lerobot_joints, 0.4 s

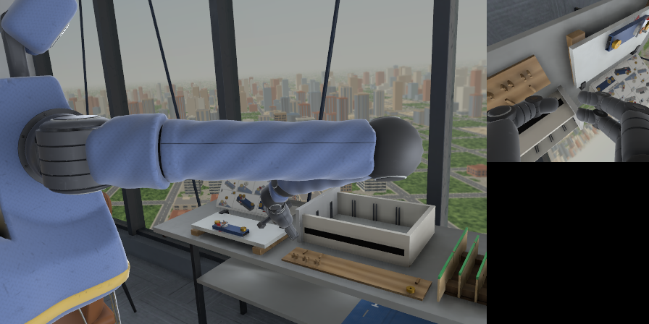R joints 88 45 -113 118 -21 -35 66, 798 -60 127, 61 42 -67, 7 81 58, 29, tips 0 -27 159, 15 25 160, -15 25 160. Torso joints 734. Base. Camera -163 -959 684, 64 73 -23, 74 -67 -8
{"j1.pos": 87.7, "j2.pos": 45.3, "j3.pos": -112.9, "j4.pos": 118.0, "j5.pos": -21.5, "j6.pos": -35.0, "j7.pos": 66.1, "grip.pos": 19, "thumb_x.pos": 0.0, "thumb_y.pos": -26.6, "thumb_z.pos": 158.7, "index_x.pos": 15.2, "index_y.pos": 24.7, "index_z.pos": 160.3, "middle_x.pos": -15.2, "middle_y.pos": 24.9, "middle_z.pos": 160.0, "t1.pos": 734.3, "forward.pos": 0.0, "left.pos": 0.0, "turn_left.pos": 0.0}

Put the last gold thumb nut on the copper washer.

{"j1.pos": 88.3, "j2.pos": 54.1, "j3.pos": -114.3, "j4.pos": 118.4, "j5.pos": -19.9, "j6.pos": -34.9, "j7.pos": 65.1, "grip.pos": 19, "thumb_x.pos": 0.0, "thumb_y.pos": -26.6, "thumb_z.pos": 159.0, "index_x.pos": 15.2, "index_y.pos": 24.8, "index_z.pos": 160.2, "middle_x.pos": -15.2, "middle_y.pos": 24.9, "middle_z.pos": 160.0, "t1.pos": 735.7, "forward.pos": 0.0, "left.pos": 0.0, "turn_left.pos": 0.0}
